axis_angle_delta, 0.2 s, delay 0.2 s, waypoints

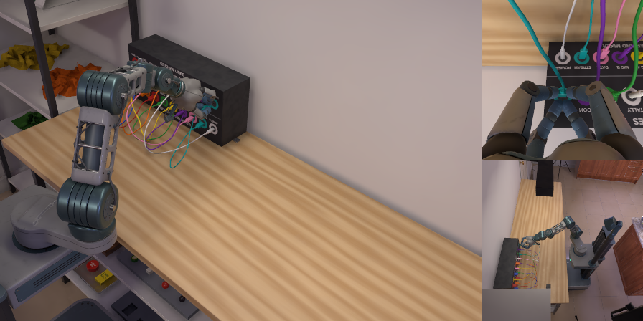R 694 -4 181, 76 -3 -65, 48 69 54, 12, tips 0 -21 156, 21 0 156, 0 10 152, -10 0 152. Base. Camera -324 -940 1026, 63 48 -62, 64 -77 5

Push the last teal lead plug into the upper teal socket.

position: 0.9 -0.1 0.1; rotation: -0.20 0.75 0.63 1.1; gripper: 0.0; thumb: 0.0 1.2 -0.6; index: -2.0 -0.2 -1.0; middle: 0.0 -0.8 -0.4; ring: 0.8 0.0 -0.5
base: 0.0 0.0 0.0
